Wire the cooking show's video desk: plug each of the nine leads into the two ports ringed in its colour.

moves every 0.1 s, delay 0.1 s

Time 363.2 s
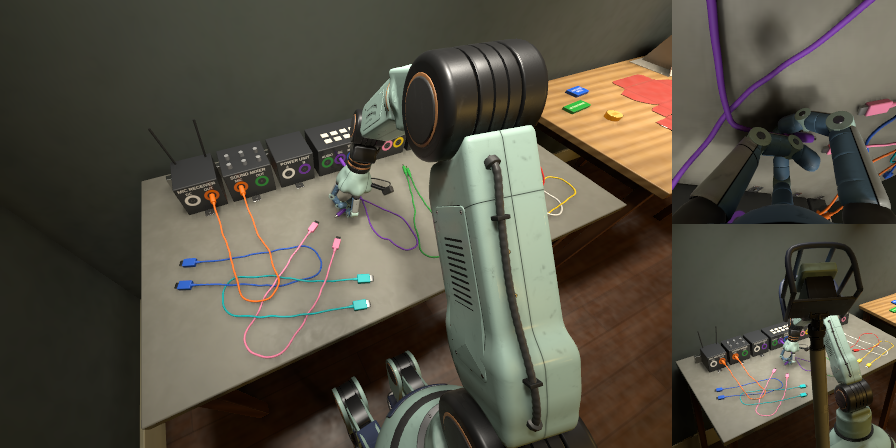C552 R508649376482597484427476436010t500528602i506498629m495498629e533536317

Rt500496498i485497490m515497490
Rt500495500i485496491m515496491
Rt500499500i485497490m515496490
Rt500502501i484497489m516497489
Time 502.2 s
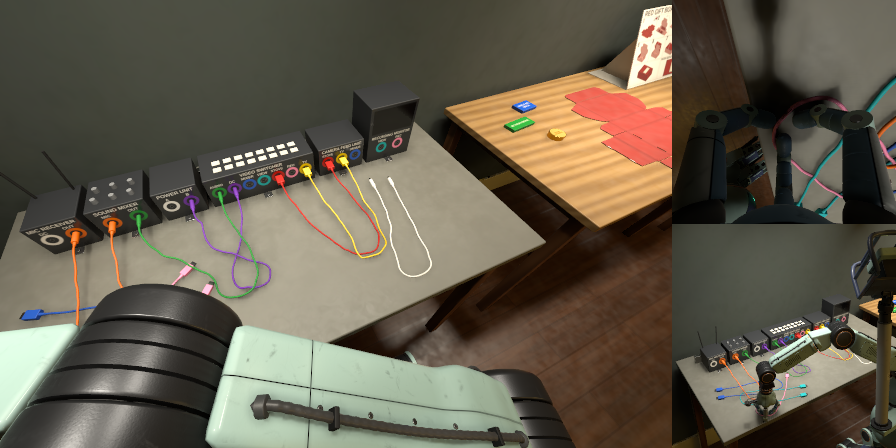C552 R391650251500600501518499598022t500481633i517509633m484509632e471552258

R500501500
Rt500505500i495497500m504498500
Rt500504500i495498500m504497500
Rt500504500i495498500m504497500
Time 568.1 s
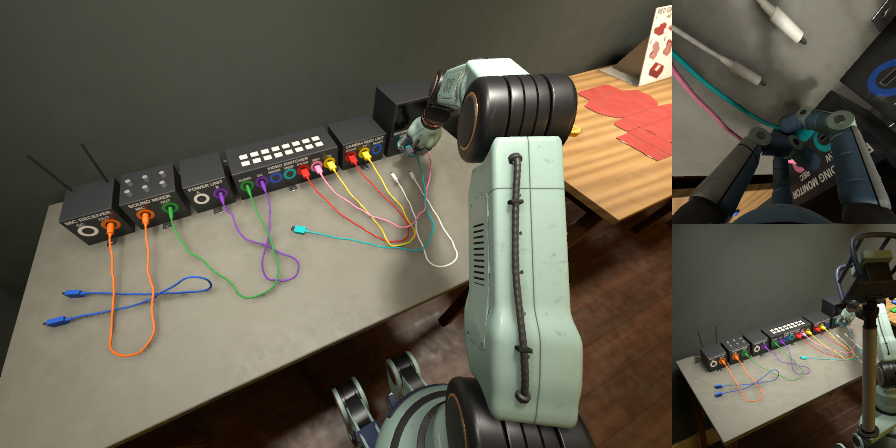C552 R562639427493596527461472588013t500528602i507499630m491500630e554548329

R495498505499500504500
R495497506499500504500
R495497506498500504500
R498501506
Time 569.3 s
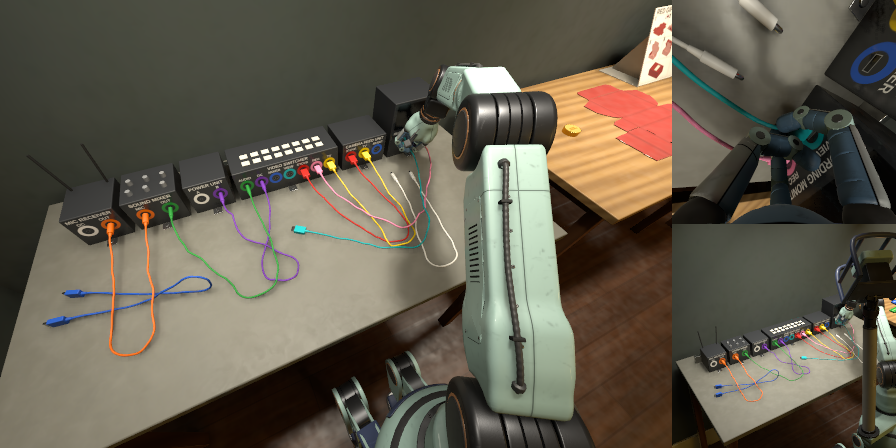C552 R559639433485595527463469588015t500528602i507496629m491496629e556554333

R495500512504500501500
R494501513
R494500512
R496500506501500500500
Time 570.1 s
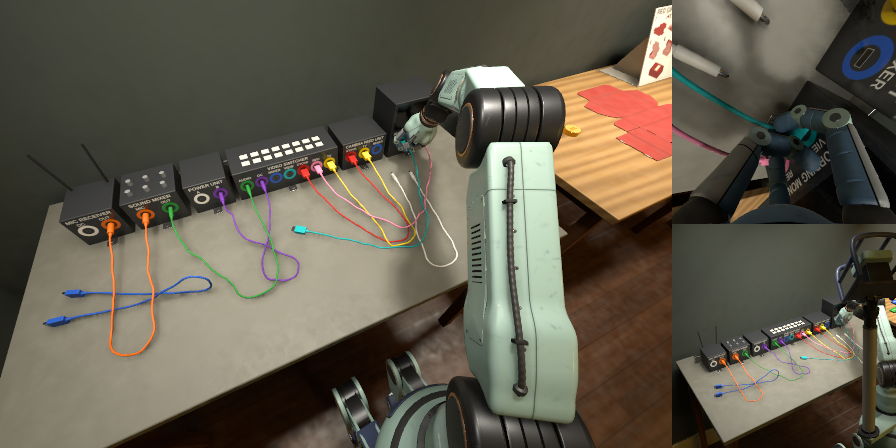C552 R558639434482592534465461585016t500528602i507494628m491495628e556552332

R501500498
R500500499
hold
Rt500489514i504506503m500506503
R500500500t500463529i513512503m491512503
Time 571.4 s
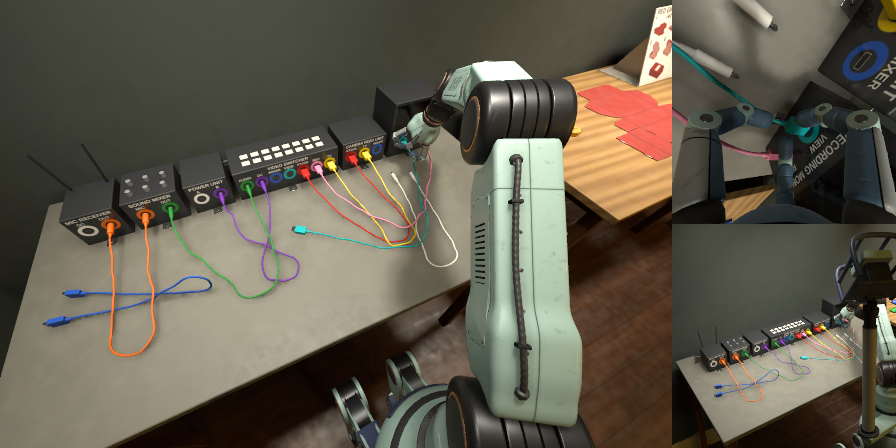C552 R560637432482592534464462585031t500474633i519512633m481512633e556549329

R501473480500498500500t500506499
R491479477499495500500t500510498
R479489475498490499500t500510497
R466496471498486498500t500506498
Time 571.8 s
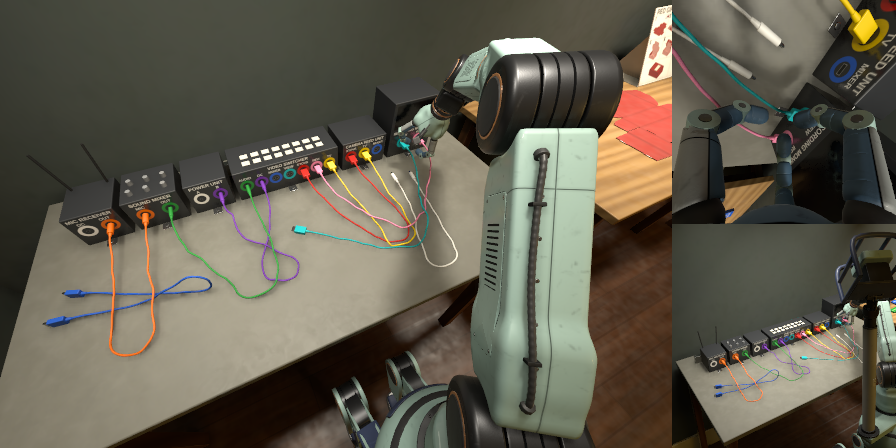C552 R559627424481592533461462584027t500475635i517510633m483510633e555539322

R458499466497484498500
R454500463497482498500
R453500463497481498500
R452500463498481497500
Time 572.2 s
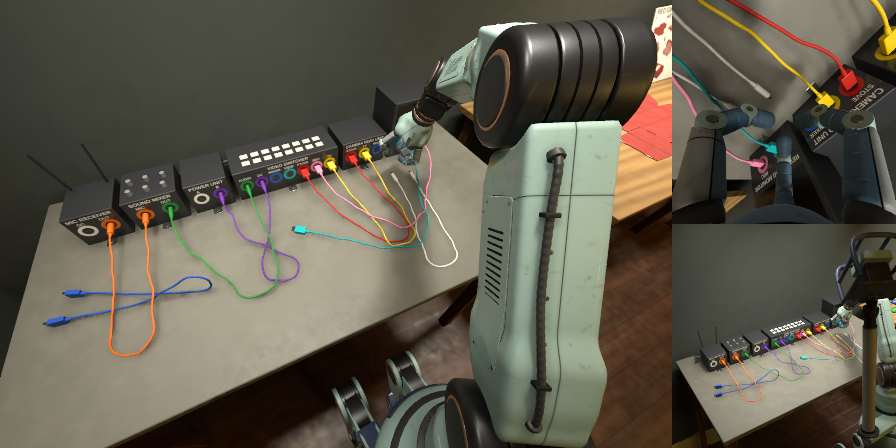C552 R542626409477594525441465573023t500481633i517510633m483510632e548530314

R452500463498481497500
R452500462498481497500
R452500462498481497500
R452500462498481497500
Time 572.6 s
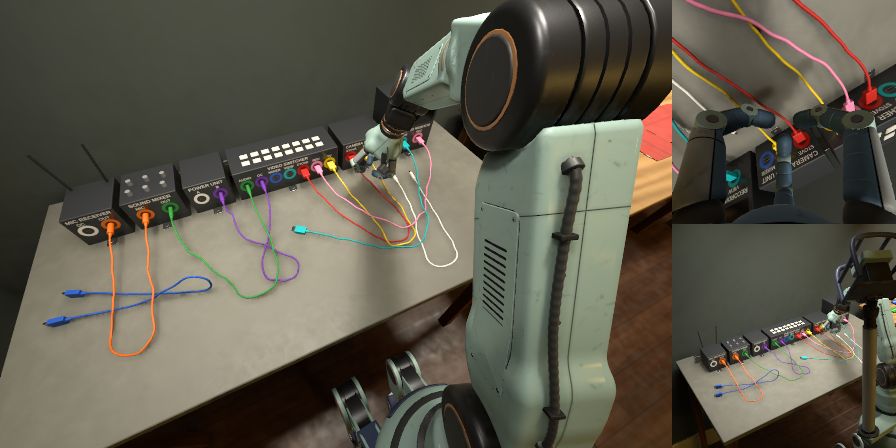C552 R521626392475596516421470554023t500481633i517510633m483510632e541524305

R452500462498482498500
R452504463498483498500
R454509464499486498500
R460518469500491499500
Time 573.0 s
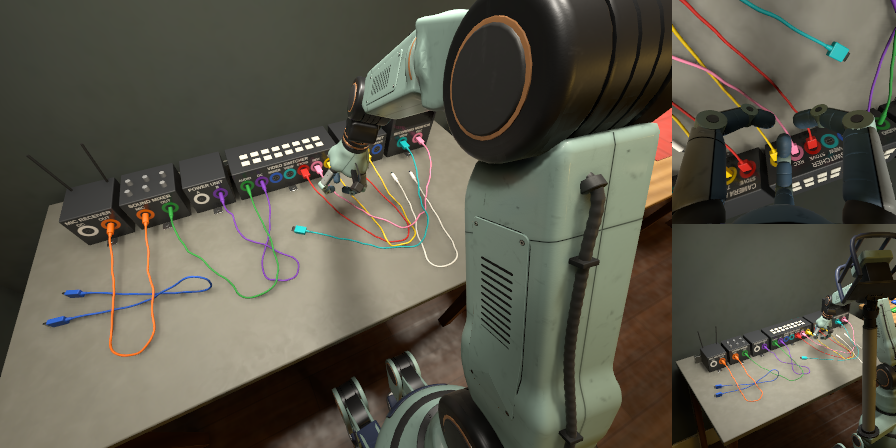C552 R499626375476597508408475531023t500481633i517510633m483510632e535520298

R467524474500495500500
R478520482499498500500
R487513489
R495506496
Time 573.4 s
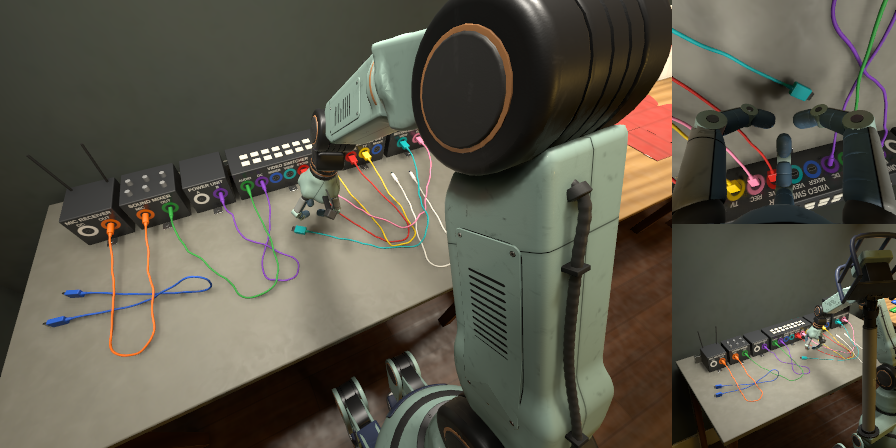C552 R485635364477597505405477523023t500481633i517510633m483510632e530521297

R499502499
hold
hold
Rt500514505
Rt500519500
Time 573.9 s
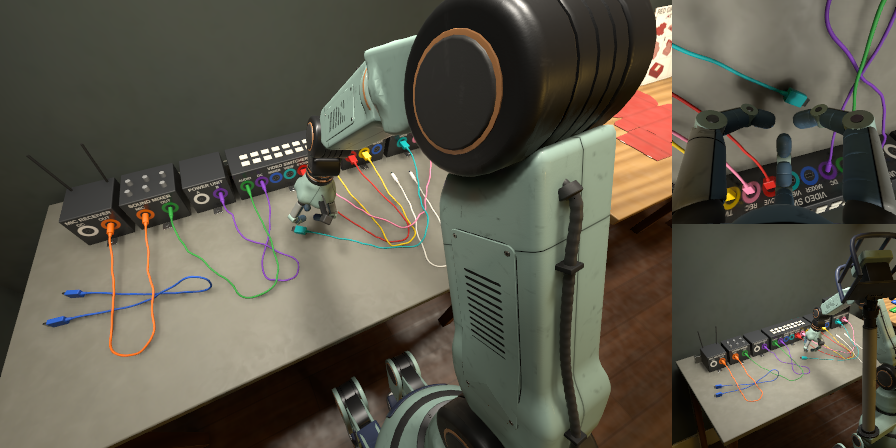C552 R484636362477597505406476523023t500481633i517510633m483510632e529521297

Rt500524490
Rt500526481
Rt500524479
Rt500521478
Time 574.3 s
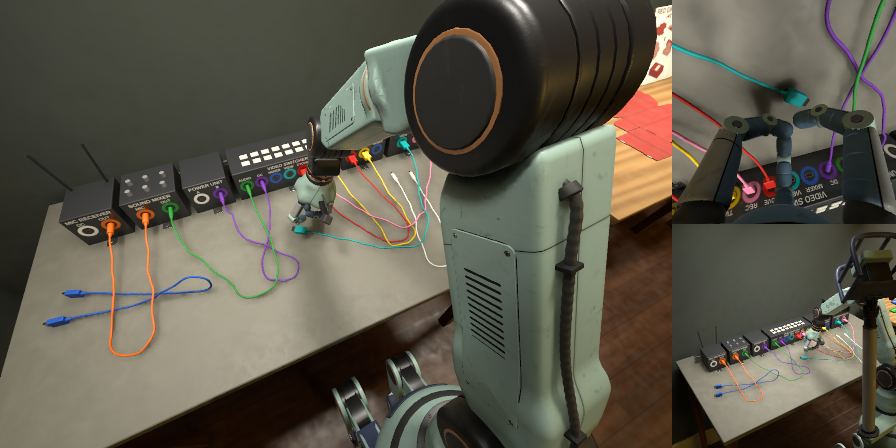C552 R484636362477597505406476523014t500506626i517510633m483510632e529521297

Rt500514483
hold
hold
R500507496
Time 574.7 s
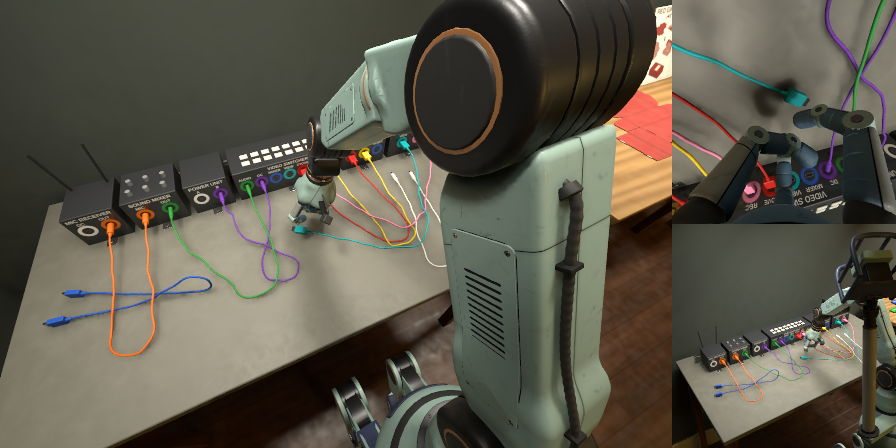C552 R484636362477597505406476523028t500527604i517510633m483510632e529521297

R501515493
R501523490500499500500
R501528490
R501524494
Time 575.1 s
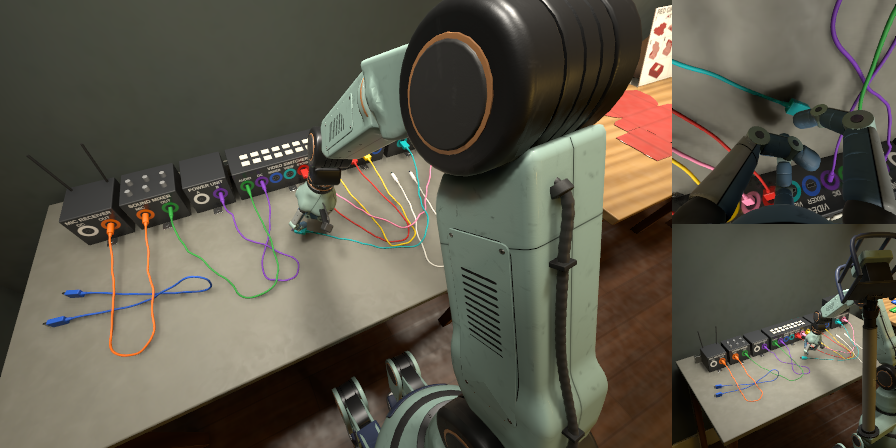C552 R484642360477597505405476522029t500528603i517510633m483510632e528523299

R501515498
R500507499t500500499
hold
R500500500
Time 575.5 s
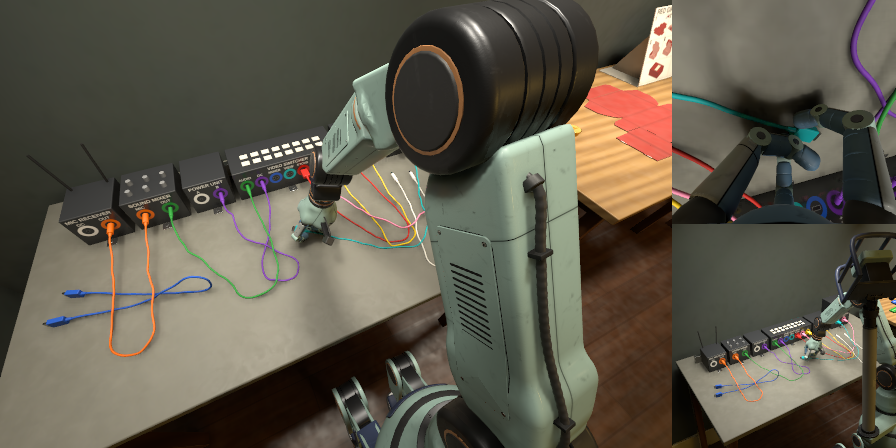C552 R484650358477597505405476522029t500528602i517510633m483510632e526525301

hold
Rt500500501i491494502m510495502
Rm511494500
Ri490494502m513492495
Ri486491490m515491489
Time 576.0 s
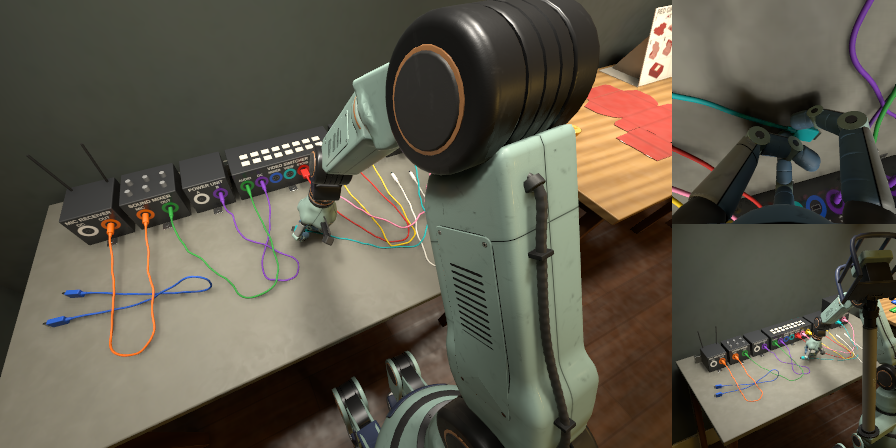C552 R484649358477597505405476522020t500528602i512507634m489507634e526525301

Ri484491485m515491485
Ri485492486m516493485
Rt500500499i486496489m515497488
Rm514500490
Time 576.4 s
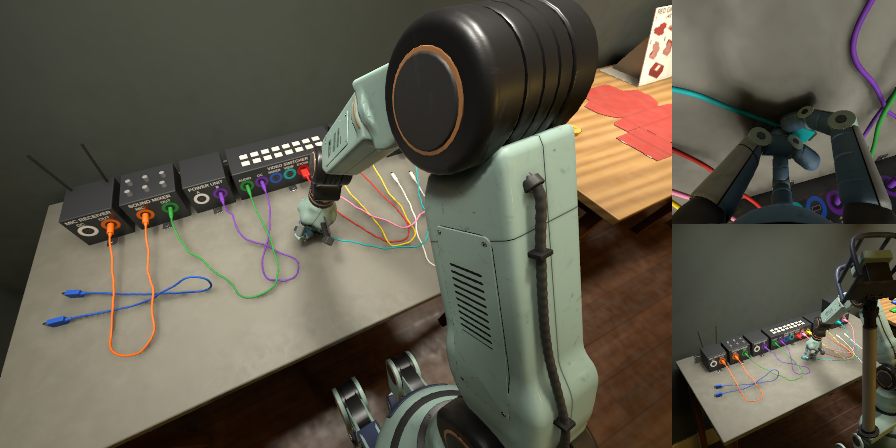C552 R484650358477597505405476522014t500528603i508499630m492498629e526525301

hold
hold
R500495500t500500501
R500489500i486499491
R500478500
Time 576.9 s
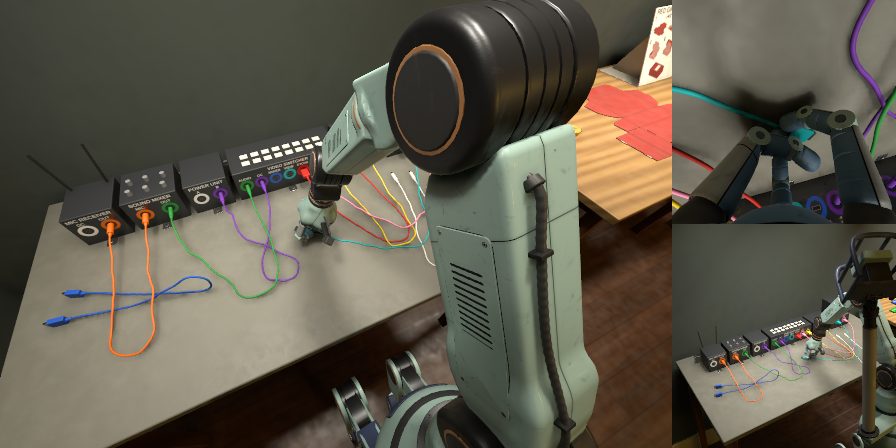C552 R484648358477597505405476522014t500528602i508499630m492498629e527524300

R500468501500501500500
R498463505500506500500
R496467510501512500500
R495480516502520500500
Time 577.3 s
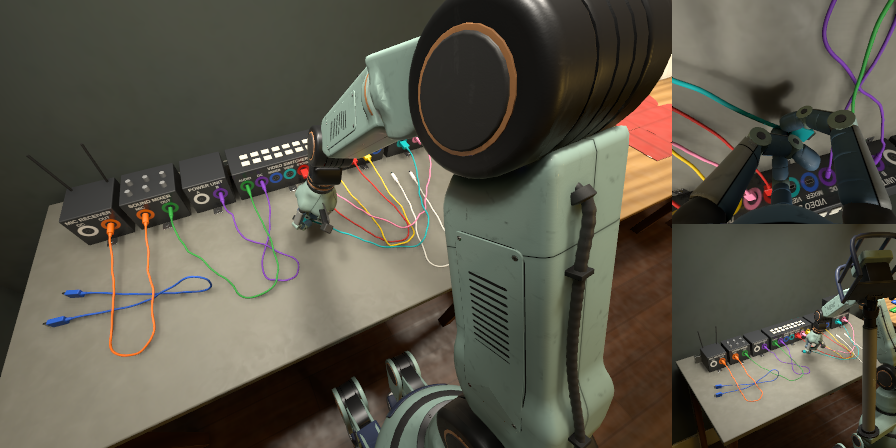C552 R484636359477597506406476526014t500528603i508499630m492498629e529520295

R493493522502527501500
R491501526502532501500
R490502528502535500500
R490502528502533499500
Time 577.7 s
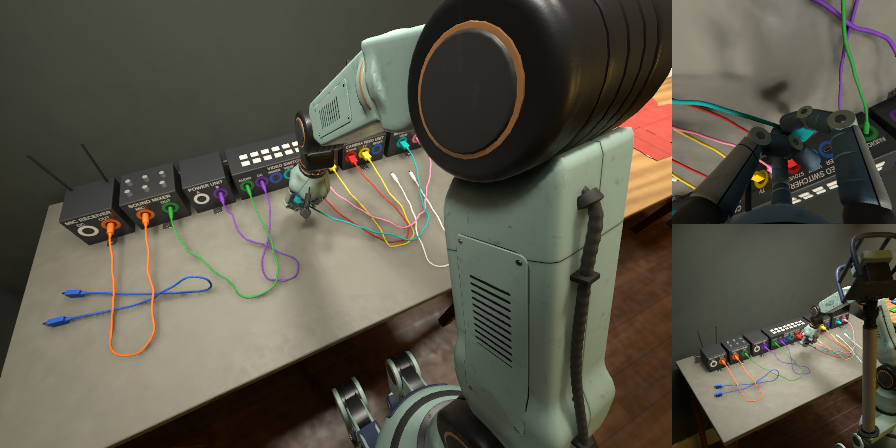C552 R481631368481597517422475558014t500528603i508499630m492498629e528520295

R490504528503530499500
R489512529502520500500
R487518529501510500500
R490516524501504500500
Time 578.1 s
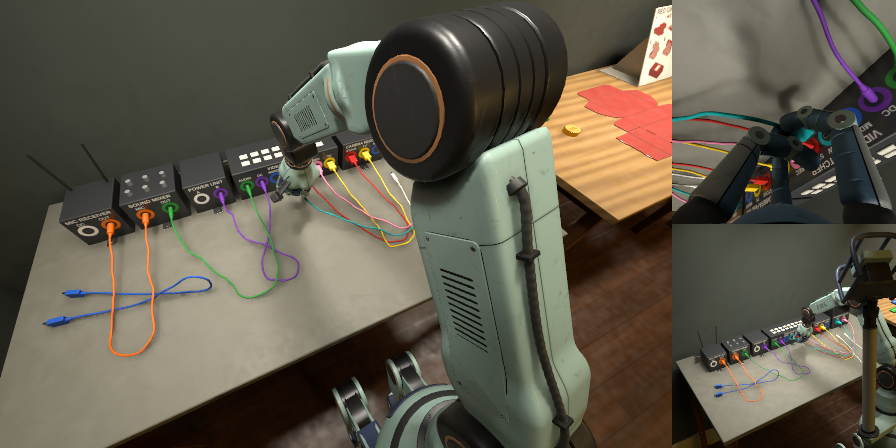C552 R477634381492596525452474584014t500528603i508499630m492498629e522527303

R493510516
R497504508
hold
R500500500
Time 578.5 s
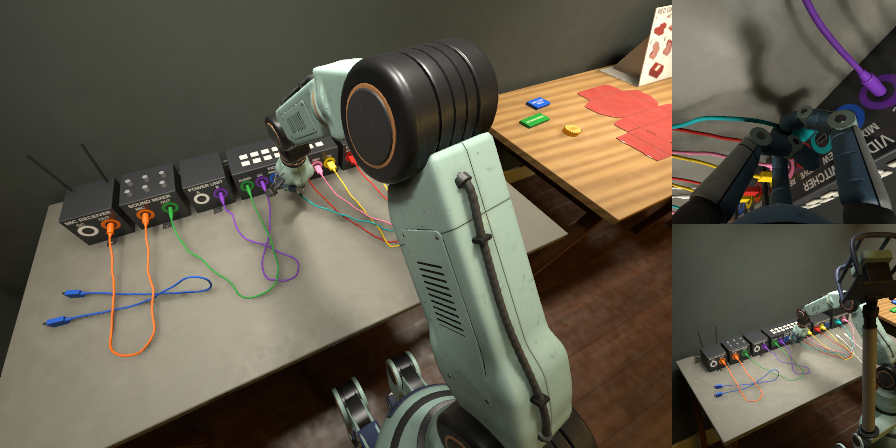C552 R474639389493596526455474585014t500528603i508499630m492498629e518534308

hold
hold
hold
R498499503499501501500
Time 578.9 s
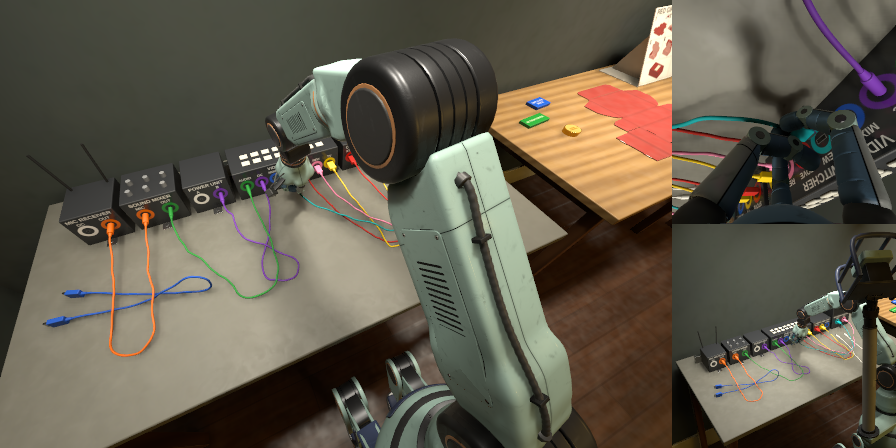C552 R474639389493596526455473585014t500529603i508499630m492498629e518534308

R496498505498501503500
R495497506498501504500
R496497506499500503500
R498500505500500502500
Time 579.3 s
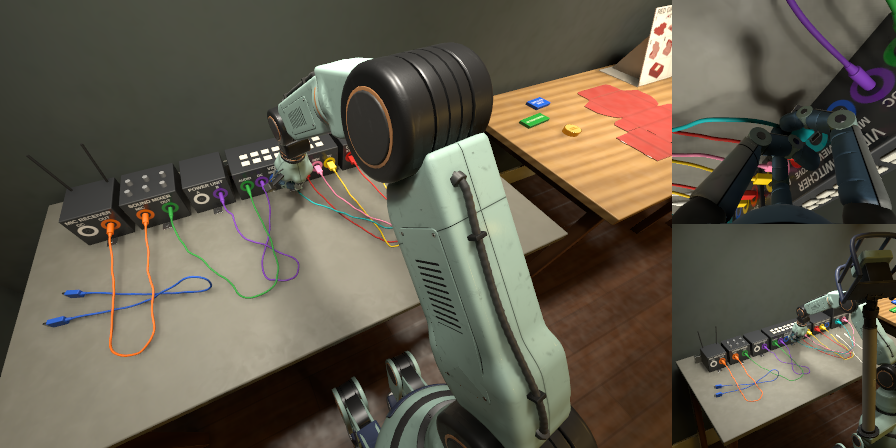C552 R472638391489596524457473586014t500528603i508499630m492498629e518535310

R500503505
R501504505
R501503505
R500501505
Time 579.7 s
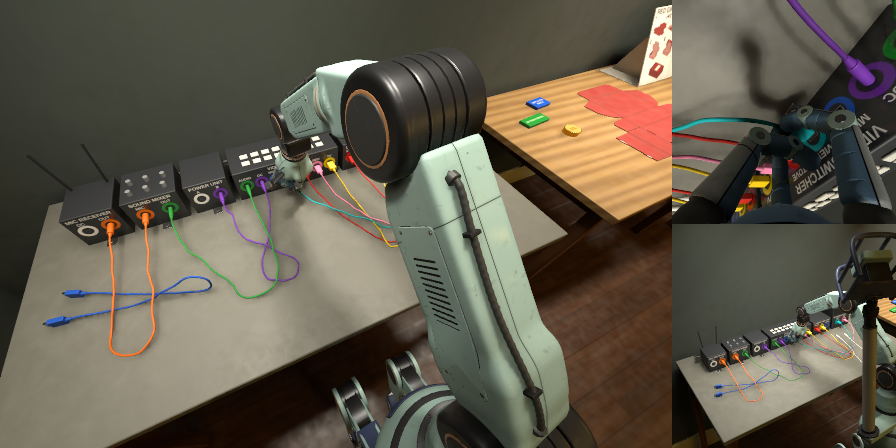C552 R472639393488596524458473586014t500528603i508499630m492498629e518536311

R498499505
R496499507505500502500
R495500509509500504500
R495500510508500504500
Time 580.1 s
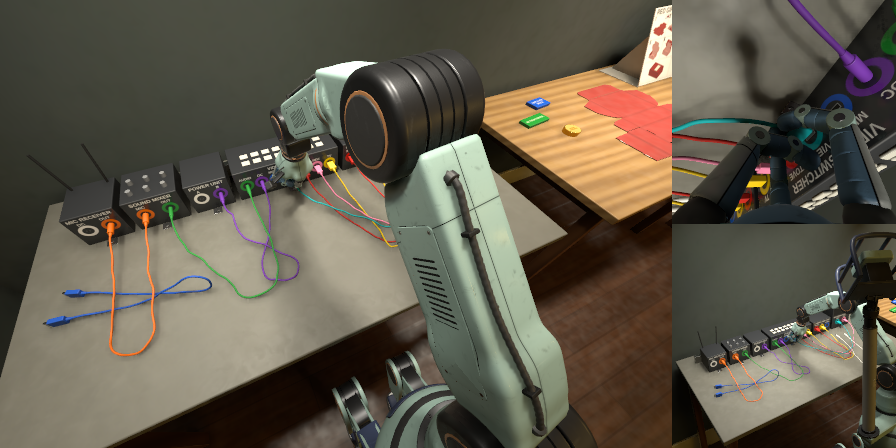C552 R471639395486595528458468585015t500528603i509496628m493494628e518537312

R495501511505500502500t500500499
R495501513i486505494m511505495
R495501513501500501500i486505494m511506495
R498502506
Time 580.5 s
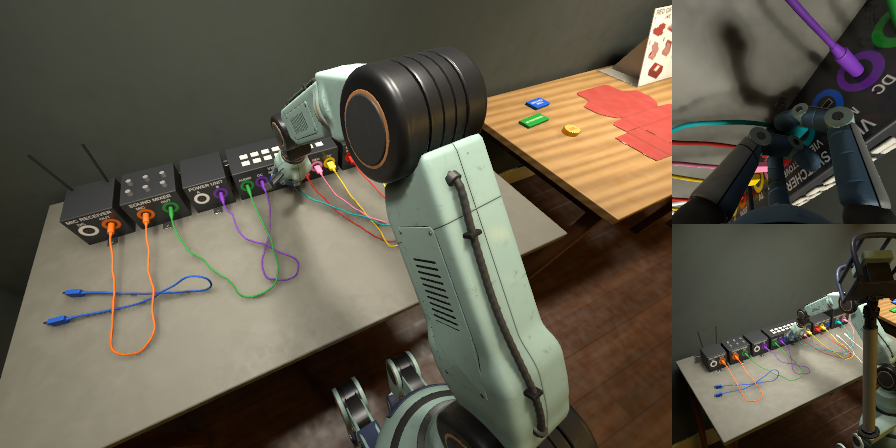C552 R470639398484593534459462583019t500528602i509492626m493491625e518536312

R501501500
R502501496
R503501495
R503501496
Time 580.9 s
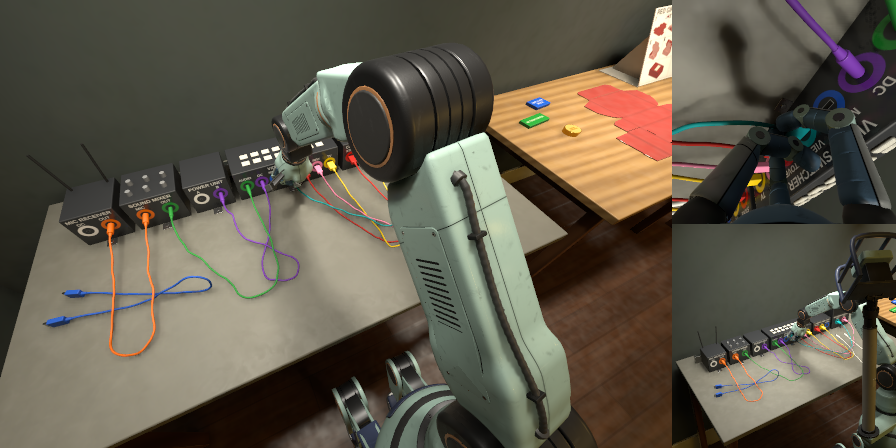C552 R470639396484592535459462583015t500528602i508496628m492495627e518535310

hold
hold
hold
Rt500477523i508509504m492510505
R500500501t500454531i512512504m487513505
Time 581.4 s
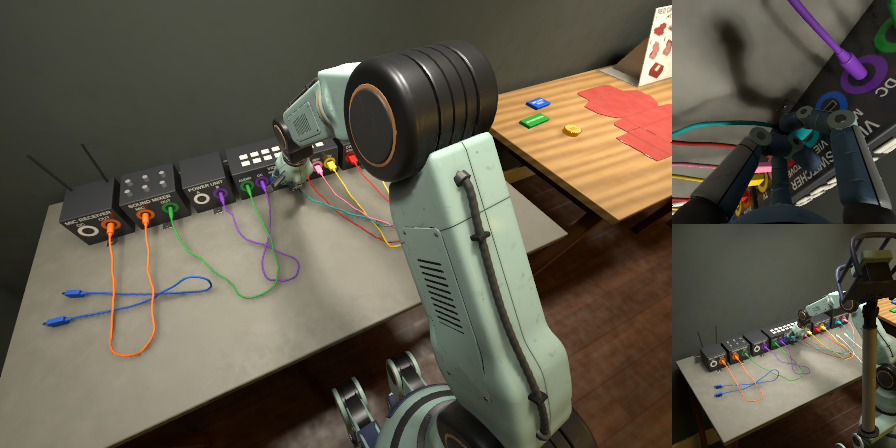C552 R471639395484592535459462583014t500528602i508499629m492497629e519534310

Rt500457526i513513504m486515505
Rt500469513i511513503m487514504
R500501500t500479508m493512503
R502499495t500482507i499501500m502502500
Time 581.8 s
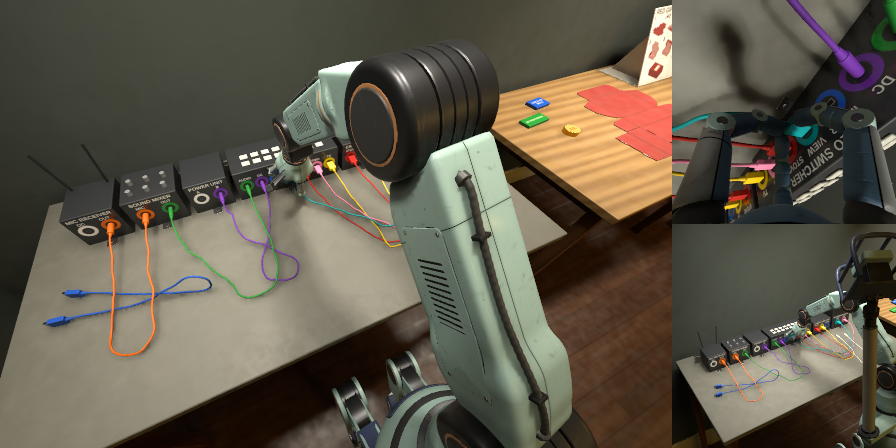C552 R471638396483592535459461583020t500490628i520510633m480510633e519534310

R504492490t500483507i495496499m505497499
R506484486t500487506m506495499
R506475481t500494503
R506471474499501499500t500506499m502498499
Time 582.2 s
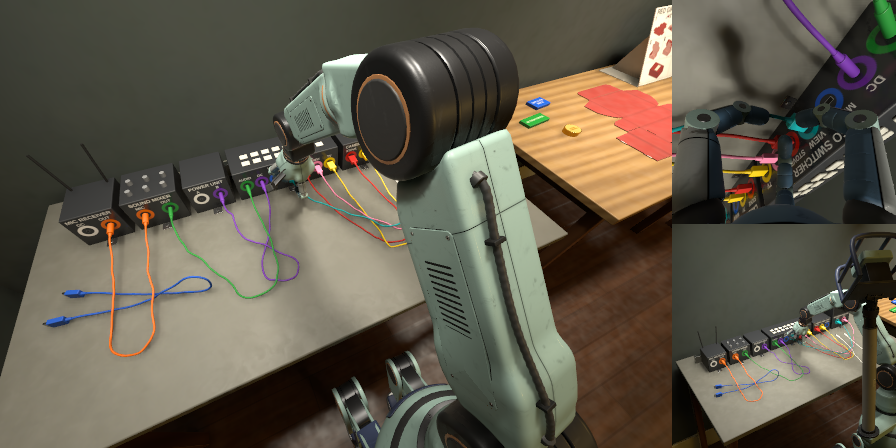C552 R472634392483592535459462583031t500472635i518511633m482512633e521530306

R504477465498502499500t500510497
R500485457497503499500
R498489447495504498500t500505498
R495491441494504497500
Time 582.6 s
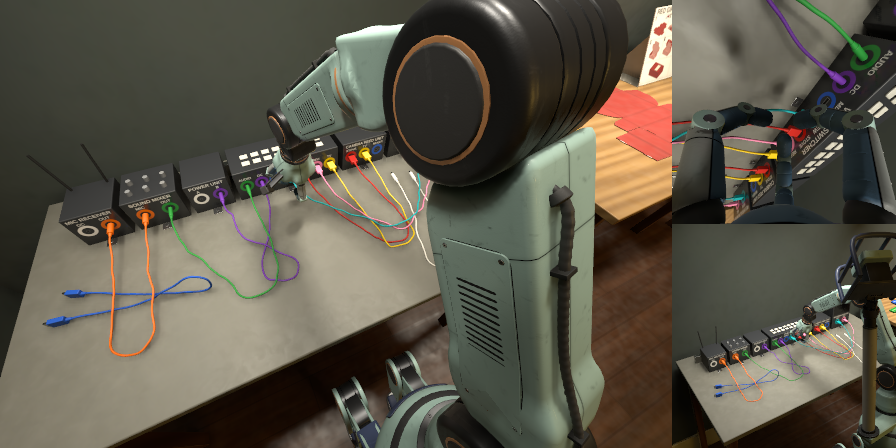C552 R474624377485593533461464585024t500479633i517510633m484510632e526521294

R489493439493505497500
R483495439492507497500
R476497442491508497500
R471498446490508498500
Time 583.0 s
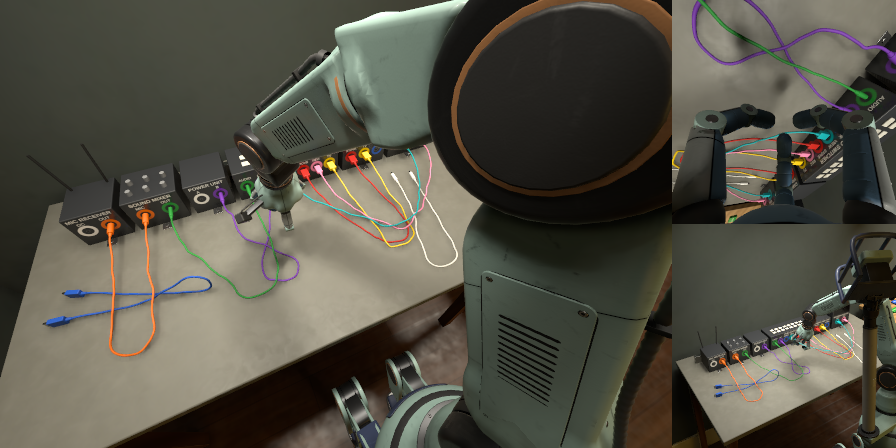C552 R470621351492596526467473591022t500481632i517510633m484510632e529515283

R467499451490508498500
R466501459491508498500
R461505472490508498500
R456507486490507499500
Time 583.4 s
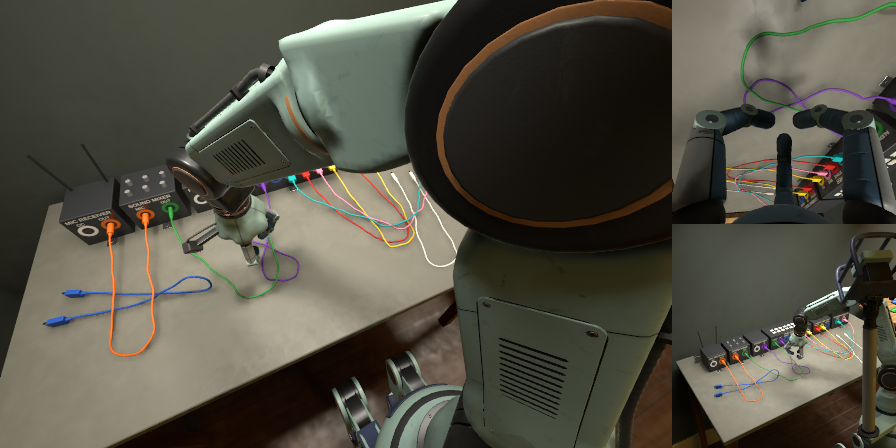C552 R457620329498599514478486597022t500481632i517510633m484510632e523515280

R454508497492506499500
R456506501493505499500
R460500493495504500500
R467493483497503501500
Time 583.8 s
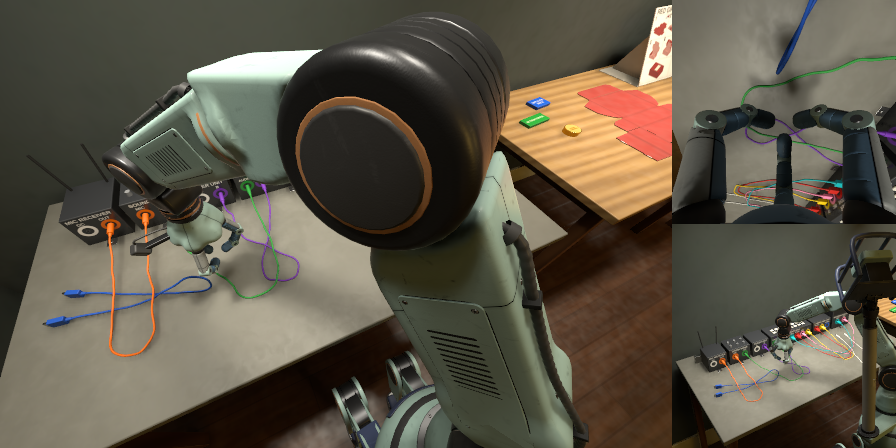C552 R438623325501600502488498599022t500481632i517510633m484510632e508525287

R478491481
R487493486
R494496493
hold
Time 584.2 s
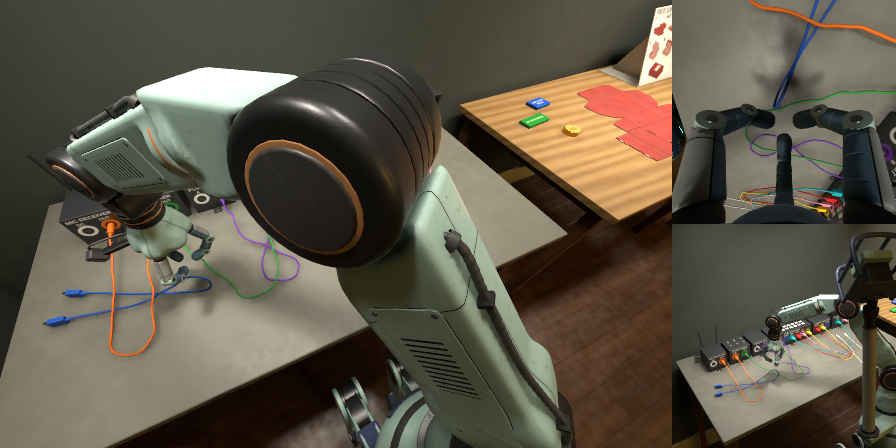C552 R427620319501600499490501600022t500481632i517510633m484510632e502528285

hold
hold
R498506500
R495513499
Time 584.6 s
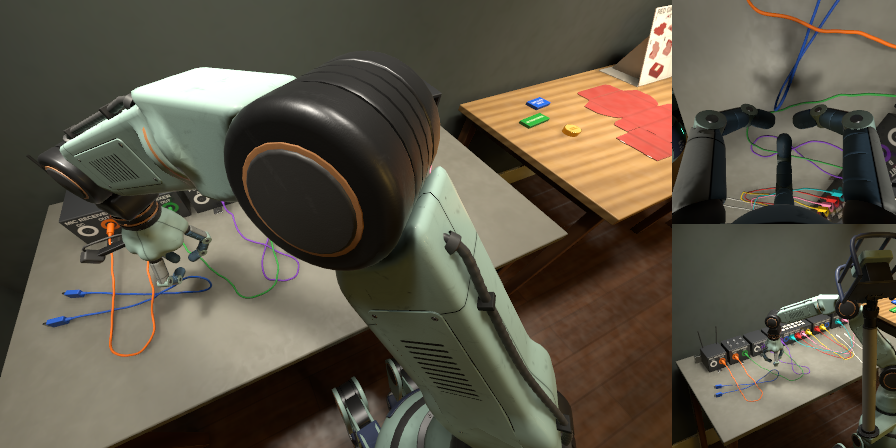C552 R426620318500600499490501600022t500481632i517510633m484510632e502528285

R492521499
R492526499501499500500
R495522500
R498515500500500500500
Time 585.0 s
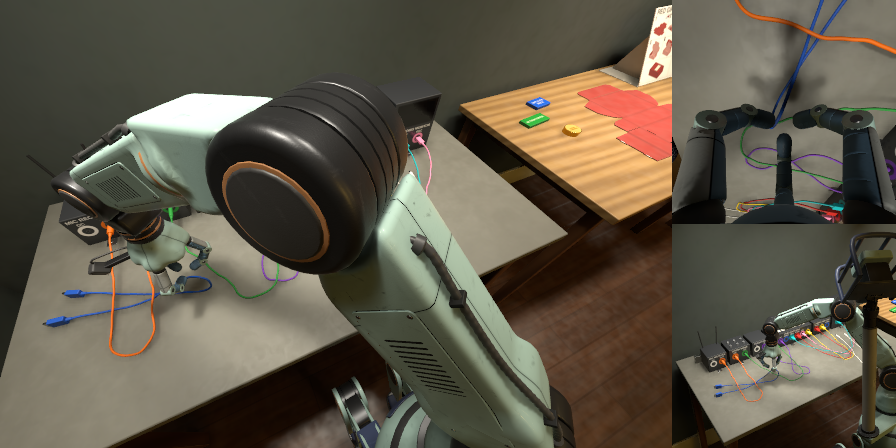C552 R424630318501600500489500599022t500481632i517510633m484510632e498531286

R500507500
hold
hold
hold
R500503500
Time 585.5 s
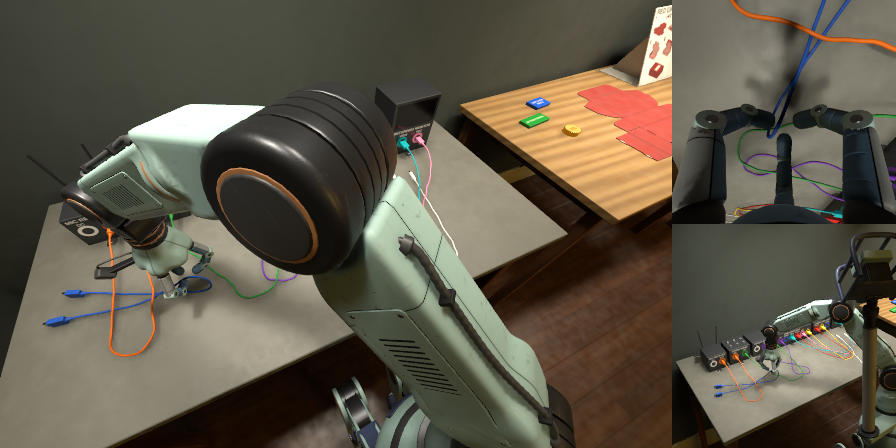C552 R423632318501600500490500599022t500481632i517510633m484510632e496533287

R500505500
hold
hold
hold
